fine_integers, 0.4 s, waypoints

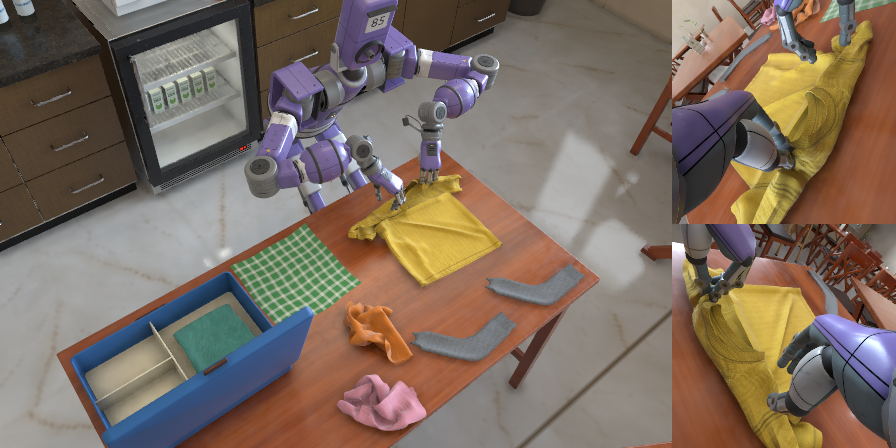R 454 -103 82, 0 0 -100, 84 54 0, 35, tips 15 22 124, 21 72 125, 4 71 125, -13 72 121. L 439 64 61, 0 0 -100, -81 58 0, 0, tips 15 -41 125, 21 -53 126, 3 -49 126, -13 -47 121. Base. Camera 1343 -1045 1486, -49 41 -77, 61 79 3
45409,-10310,8206,15101,27546,-63,3471,1511,2176,12412,2094,7153,12506,419,7140,12495,-1282,7159,12148,43931,6424,6073,14378,-27917,-23,0,1463,-4088,12548,2056,-5281,12635,309,-4945,12551,-1287,-4696,12120,0,0,0

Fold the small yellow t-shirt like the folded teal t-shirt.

42399,-10622,9120,12992,28735,-385,3458,1507,2187,12412,2088,7176,12501,418,7165,12504,-1266,7079,12143,40912,6552,6407,11756,-28995,-375,0,1881,-7718,10765,1921,-3019,11621,492,-3887,11969,-1282,-4719,12158,0,3,-1
